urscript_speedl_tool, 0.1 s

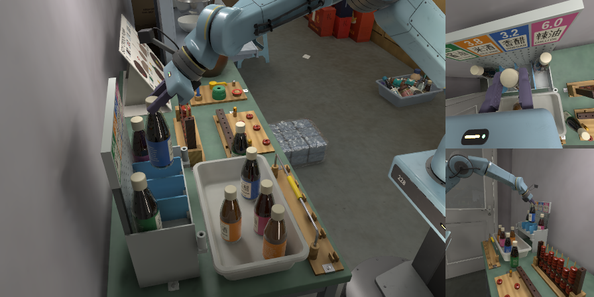R -148 354 627, -74 65 -16, -21 0 98, 27. Base. Camera 726, -1 61 79, 100 2 0

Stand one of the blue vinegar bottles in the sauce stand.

speedl(in_tool([0.040, 0.018, 0.080, -0.04, 0.00, 0.03]), a=5)
rq_move(194)
set_base([0.000, 0.000, 0.00])
